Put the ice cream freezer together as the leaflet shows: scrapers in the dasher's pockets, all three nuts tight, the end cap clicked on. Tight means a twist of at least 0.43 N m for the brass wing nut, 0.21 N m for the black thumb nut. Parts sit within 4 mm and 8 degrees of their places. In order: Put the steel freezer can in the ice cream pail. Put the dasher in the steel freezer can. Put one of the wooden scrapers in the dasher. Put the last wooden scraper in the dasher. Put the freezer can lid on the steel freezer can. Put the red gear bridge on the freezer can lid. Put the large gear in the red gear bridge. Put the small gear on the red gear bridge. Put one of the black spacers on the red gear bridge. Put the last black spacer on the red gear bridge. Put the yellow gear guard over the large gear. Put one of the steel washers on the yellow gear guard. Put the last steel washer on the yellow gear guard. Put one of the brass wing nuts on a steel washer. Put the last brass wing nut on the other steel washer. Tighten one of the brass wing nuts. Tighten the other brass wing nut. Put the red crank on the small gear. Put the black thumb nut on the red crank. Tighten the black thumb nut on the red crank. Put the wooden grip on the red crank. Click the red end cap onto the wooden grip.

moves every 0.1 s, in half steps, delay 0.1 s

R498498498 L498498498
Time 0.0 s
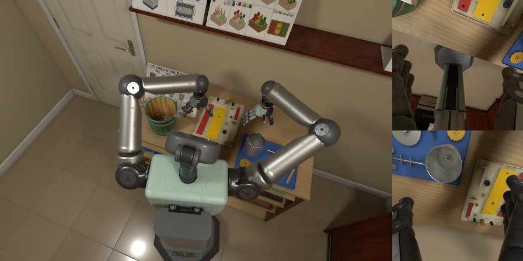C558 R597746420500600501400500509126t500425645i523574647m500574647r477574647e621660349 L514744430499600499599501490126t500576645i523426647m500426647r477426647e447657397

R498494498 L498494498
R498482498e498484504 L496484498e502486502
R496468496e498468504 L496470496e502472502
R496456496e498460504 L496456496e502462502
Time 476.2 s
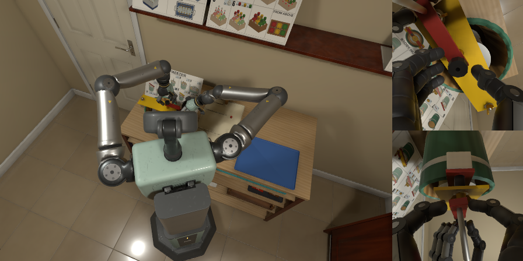C558 R489769459432571520472500404027t500477629i523602629m500522631r477602629e605695419 L469759465502600502433503426038t500529645i523473646m500473646r477473646e417670410

L496498496500388498500e508502504
L498498496500386500500e508510506
L498500498500410500500e508510506
L498500496500458498500
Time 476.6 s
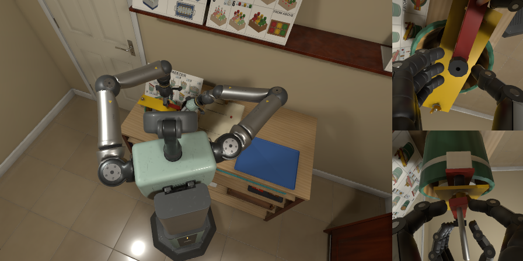C558 R489769459432571520472500404027t500477629i523602629m500522631r477602629e605695419 L468759465499600503505503400038t500529645i523473646m500473646r477473646e418671410

hold
L498498496500500500500
hold
hold
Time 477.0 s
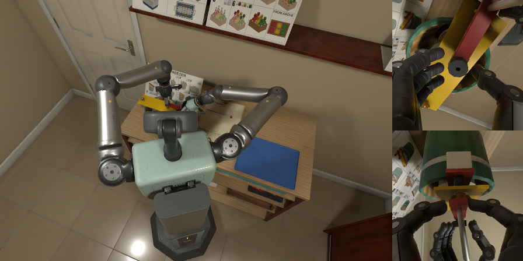C558 R489769459432571520472500404027t500477629i523602629m500522631r477602629e605695419 L468759465500600503510503400038t500529645i523473646m500473646r477473646e417671410

hold
L498500498t500499500i500501500m500501500r500501500
Lt500496500i500505500m500504500r500505500
hold
Lt500496500m500504500
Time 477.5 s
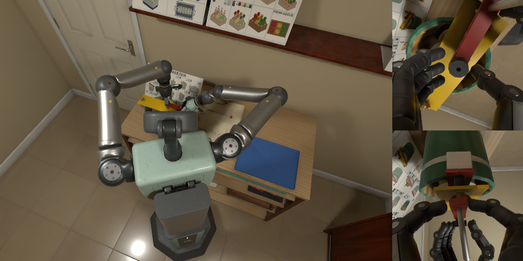C558 R489769459432571520472500404027t500477629i523602629m500522631r477602629e605695419 L468760465500600503509503400035t500527645i523475646m500475646r477475646e417672410

Lt500496500i500505500m500504500r500505500
Lt500496500
Lt500496500m500504500
Lt500499500i500499500m500499500r500499500
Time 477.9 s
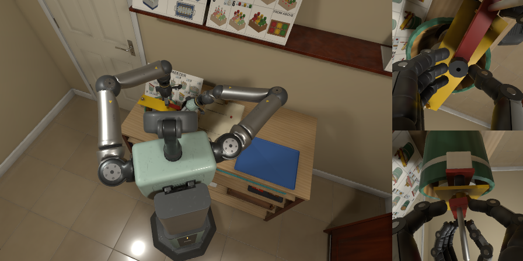C558 R489769459432571520472500404027t500477629i523602629m500522631r477602629e605695419 L468760465500600503509503400026t500523645i523481646m500479646r477481646e417672410

L498498498t500496499i500501500m500501500r500501500
Lt500493497i500502499m500502499r500502499
L498498498500508500500t500492497i500504499m500503499r500504499
L498498496500548500500t500491497i500504499m500505499r500504499
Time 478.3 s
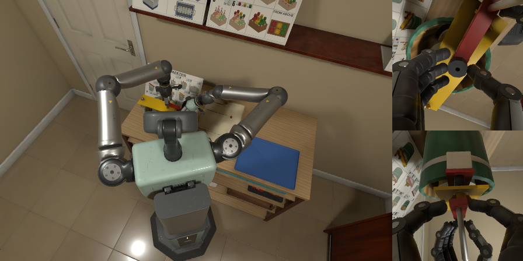C558 R489769459432571520472500404027t500477629i523602629m500522631r477602629e605695419 L468760465500600502507502400025t500521644i523482646m500479646r477482646e418671410

L498498496502592500500t500493498e506478490
Rm500499500 L498498496502610500500m500507499
R498498496 L498496496500614500500i500502500r500502500
L498498496500614502500m500508498e518476490
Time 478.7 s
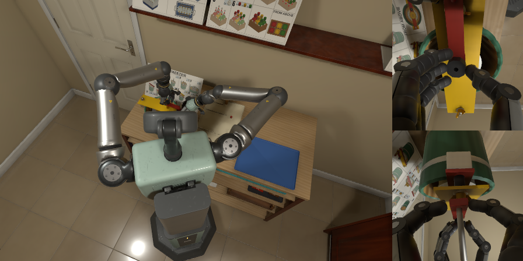C558 R489769459432571520472500404027t500477629i523602629m500521631r477602629e605695419 L468760465502600502435503424024t500519643i523485645m500478647r477485645e418666408

L498498498502614502500m500509498
L498498498500616500500t500494499i500501500r500501500e524476488
L498498496500612500500
L498498496502612500500r500501500
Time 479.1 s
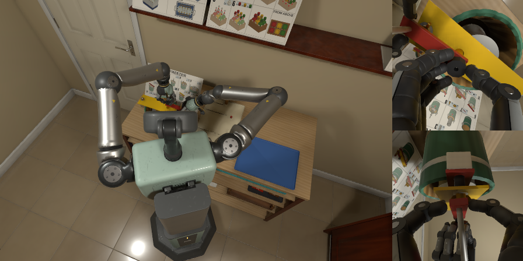C558 R489769459432571520472500404026t500477629i523602629m500521631r477602629e605695419 L468760465503600500400503500023t500519644i523486645m500478647r477486645e423661405

L498498498502614502500i500501500e534478488
L498498498500614502500t500496499m500507498
L500498496500612500500t500498499i500499500m500506498r500499500
L498498496500612500500t500499500i500498501m500506499r500498501e522496496
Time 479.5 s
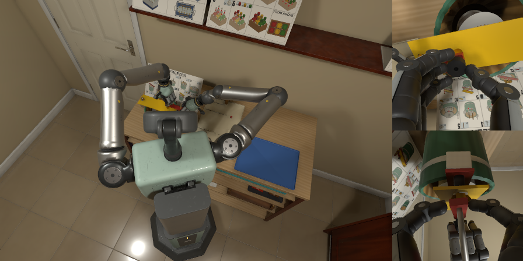C558 R489769459432571520472500404027t500477629i523602629m500521631r477602629e605695419 L469760465502600498436503576024t500520644i523487645m500478647r477487645e429656402

L498498498502610502500t500499500i500497501m500505499r500497501e512504502
Rm500499499 L498498498502608500500t500499500e506510508
L498498496500608500500t500499500m500504499e504510508
L498498496500610500500m500503499e506508506
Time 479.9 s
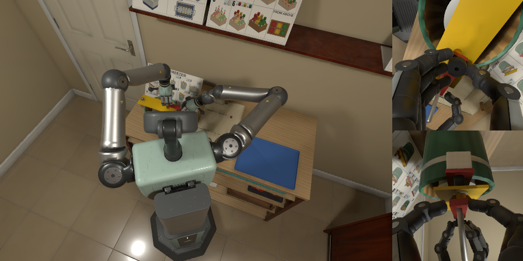C558 R489769459432571520472500404026t500477629i523602629m500521630r477602629e605695419 L468760465500600497513503599025t500521645i523484646m500479647r477484646e430656402

L498498498502612502500i500499500r500499500e504508506
L500498496502614502500e502508506
L500498496500614500500e500508506
L498498496500614500500e496508506
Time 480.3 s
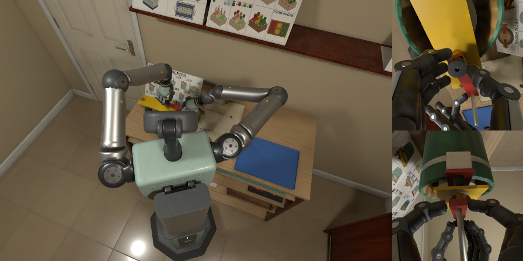C558 R489769459432571520472500404026t500477629i523602629m500521630r477602629e605694419 L469760465498600498584503554025t500522645i523484646m500479647r477484646e430657403

L498498496502614500500e498506504
L498498496502614500500e502500498
Rm500499500 L498498496502616502500e504498498
L498498496502614502500
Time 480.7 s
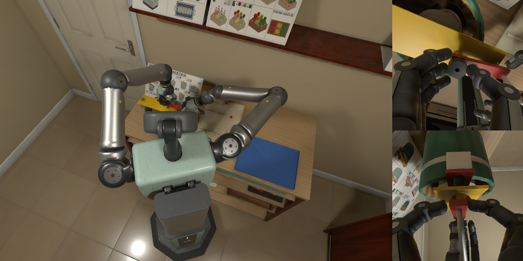C558 R489769459432571520472500404026t500477629i523602629m500521630r477602629e605695419 L469760465497600501596503471025t500522645i523483646m500479647r477483646e429657402

L498498496500612500500
L498498496500574500500t500499500m500501500
L498498498500528500500t500501500m500499500
Li500499500r500499500
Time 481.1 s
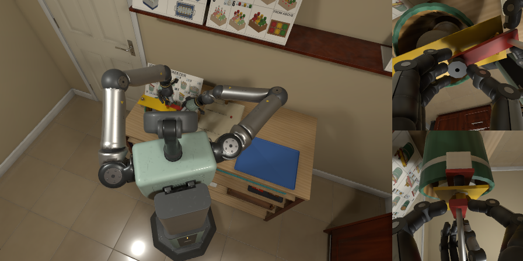C558 R489769459432571520472500404026t500477629i523602629m500521630r477602629e605695419 L469760465498600502566503425026t500522646i523483646m500478647r477483646e432654400

Rm500500501 Lt500501500i500498500m500499500r500498500
Lt500501500m500499500
Lt500503500i500497500m500497500r500497500
L498498496t500507500i500492500m500494500r500492500
Rm500500499 Lt500506499i500492500r500492500
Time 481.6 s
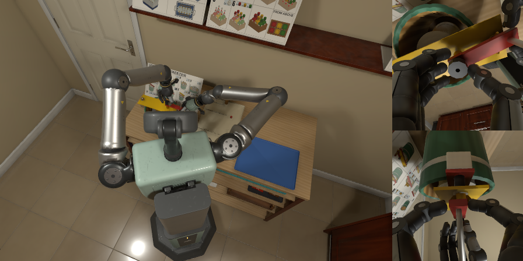C558 R489769459432571520472500404026t500477629i523602629m500521631r477602629e605695419 L469760465498600502566502425029t500524646i523482646m500477647r477481646e432654400

Lt500504499m500497499
Lt500501499
Li500498500
L498498496500496500500r500499500
